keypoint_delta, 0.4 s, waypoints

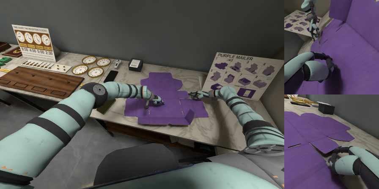R 408 614 408, -43 88 -22, -39 4 92, 0, tips 27 65 80, 26 96 100, 5 34 54. L 113 609 362, 5 100 3, -96 6 -26, 0, tips 28 -65 79, 24 -92 102, 5 -34 54. Base. Head -10 49. Camera 615, 1 80 60, 100 -1 0

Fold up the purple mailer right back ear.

R516523502459473492460473493t501500500i504501500m500500500 L506513500485500497485502496t500500500i499512504m500500500 B500500500
